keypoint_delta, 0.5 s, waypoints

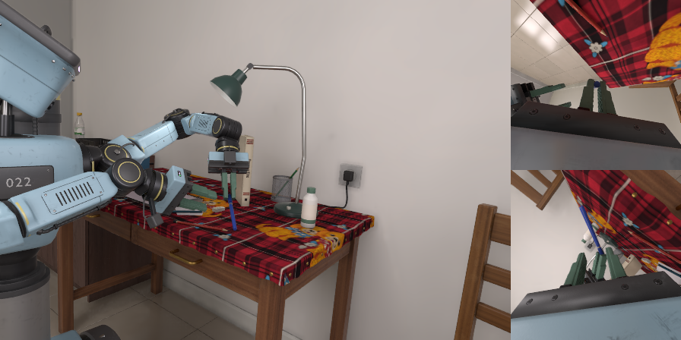R -105 205 792, 78 32 54, -54 77 34, 36. L -55 206 878, 13 83 -54, 98 -2 21, 9. Camera 319, 1 15 99, 100 -7 0

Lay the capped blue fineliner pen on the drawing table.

R500500500 L568589579507448445525447447
